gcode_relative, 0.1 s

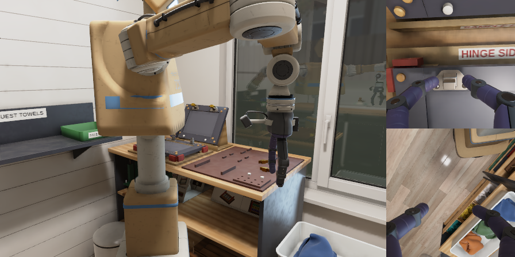R 323 -329 1092, 0 0 -100, 17 99 0, 61, tips 0 -39 146, 0 38 147. L 79 786 941, 10 14 -99, 72 -70 -3, 32, tips 0 24 146, 0 -24 147. Base. Camera 90 -879 1310, 7 98 -19, 100 -7 0

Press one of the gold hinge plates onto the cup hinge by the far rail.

T1 G91 G1 X0.0 Y0.0 Z0.0 A0.0 B0.0 C0.0 S60.6
T2 G91 G1 X0.2 Y-0.9 Z11.4 A0.1 B0.0 C-0.2 S32.1
